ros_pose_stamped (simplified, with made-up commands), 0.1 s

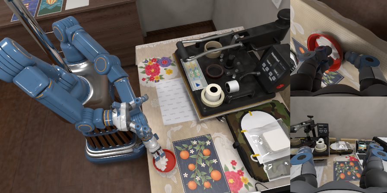R 390 -404 380, 100 -3 -7, -3 -100 1, 115, tips 0 -72 116, 15 70 117, -15 70 117. L 392 -441 30, 22 -40 -89, -43 78 -46, 25, tips 0 25 114, 15 -23 117, -15 -23 117. Camera 456 -760 1053, -7 54 -84, 98 -10 -15
right_pose: {position: {x: 0.3901, y: -0.4042, z: 0.3803}, orientation: {x: 0.731, y: -0.009, z: 0.682, w: 0.014}}
right_gripper: {position: 0.1146}
right_thumb: {thumb_x: 0.0000, thumb_y: -0.0716, thumb_z: 0.1158}
right_index: {index_x: 0.0152, index_y: 0.0704, index_z: 0.1174}
right_middle: {middle_x: -0.0152, middle_y: 0.0704, middle_z: 0.1174}
left_pose: {position: {x: 0.3920, y: -0.4411, z: 0.0296}, orientation: {x: -0.244, y: 0.941, z: -0.228, w: 0.058}}
left_gripper: {position: 0.0254}
left_thumb: {thumb_x: 0.0000, thumb_y: 0.0249, thumb_z: 0.1141}
left_index: {index_x: 0.0152, index_y: -0.0232, index_z: 0.1170}
left_middle: {middle_x: -0.0152, middle_y: -0.0229, middle_z: 0.1170}

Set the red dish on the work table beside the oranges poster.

right_pose: {position: {x: 0.3902, y: -0.4043, z: 0.3802}, orientation: {x: 0.731, y: -0.009, z: 0.682, w: 0.014}}
left_pose: {position: {x: 0.3917, y: -0.4411, z: 0.0451}, orientation: {x: -0.244, y: 0.941, z: -0.227, w: 0.057}}
left_gripper: {position: 0.0329}
left_thumb: {thumb_x: 0.0000, thumb_y: 0.0328, thumb_z: 0.1165}
left_index: {index_x: 0.0152, index_y: -0.0228, index_z: 0.1171}
left_middle: {middle_x: -0.0150, middle_y: -0.0230, middle_z: 0.1172}
